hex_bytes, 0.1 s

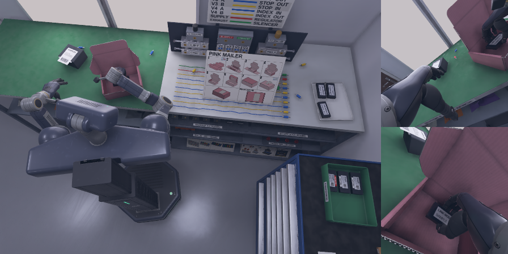R -446 1230 814, 0 100 -1, -25 1 97, 40, tips 16 21 124, 21 77 125, 4 77 125, -12 76 122, -27 74 109. L -723 1150 686, 3 96 26, -8 26 -96, 96, tips 14 12 123, 21 -106 124, 4 -106 125, -12 -107 122, -28 -103 103. Base. Camera 2140, -1 92 38, 100 1 0

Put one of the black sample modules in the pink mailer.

7FC8018837FC8067F8BB5800800800800800800800800800800800800800800800800800800800800800000800800800800800800800800800800800800800800800800800800
